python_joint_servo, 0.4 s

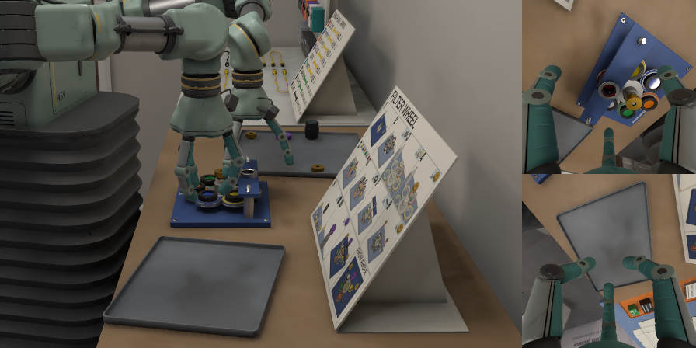R joints 120 54 -116 109 -105 101 -114, 457 -301 158, 0 0 -100, 69 -73 0, 46, tips 0 -31 146, 27 16 147, -27 15 146. L joints 104 16 -104 101 -106 92 -53, 464 20 98, 1 -1 -100, -31 -95 0, 142, tips 0 82 147, 70 -41 147, -70 -41 146. Torso joints 335. Base. Camera 753 -1381 573, -17 93 -33, 98 19 1
right.servo_j([2.101, 0.936, -2.027, 1.896, -1.827, 1.755, -1.995])
right.gripper.move(0.046)
right.move_thumb(0.000, -0.031, 0.146)
right.move_index(0.027, 0.016, 0.147)
right.move_middle(-0.027, 0.015, 0.146)
left.servo_j([1.821, 0.278, -1.822, 1.769, -1.858, 1.601, -0.917])
left.gripper.move(0.142)
left.move_thumb(0.000, 0.082, 0.147)
left.move_index(0.070, -0.041, 0.147)
left.move_middle(-0.070, -0.041, 0.146)
torso.move(0.335)
base.move(0.000, 0.000, 0.000)

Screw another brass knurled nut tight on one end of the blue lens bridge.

right.servo_j([2.101, 0.935, -2.027, 1.896, -1.827, 1.755, -1.994])
right.move_thumb(0.000, -0.030, 0.146)
right.move_middle(-0.026, 0.015, 0.146)
left.servo_j([1.819, 0.318, -1.819, 1.802, -1.863, 1.599, -0.864])
left.gripper.move(0.124)
left.move_thumb(0.000, 0.069, 0.147)
left.move_index(0.060, -0.035, 0.147)
left.move_middle(-0.060, -0.034, 0.146)
